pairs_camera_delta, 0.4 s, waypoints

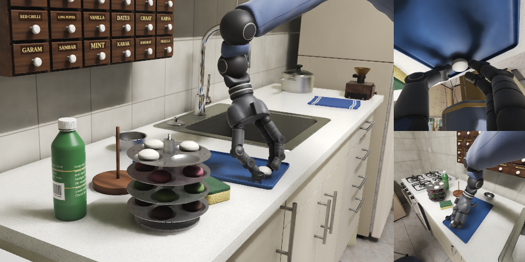R 164 85 1124, 28 96 -10, 88 -21 43, 31, tips 0 -27 177, 15 28 178, -15 24 177. Camera 1307, 4 -97 -25

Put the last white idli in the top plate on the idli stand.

position x=-58 y=-75 z=-112 rotation rx=+0.0 ry=-0.8 rz=-0.3 grip=-14 thumb thumb_x=+0 thumb_y=+5 thumb_z=-1 index index_x=+0 index_y=-6 index_z=-1 middle middle_x=+0 middle_y=-1 middle_z=+0
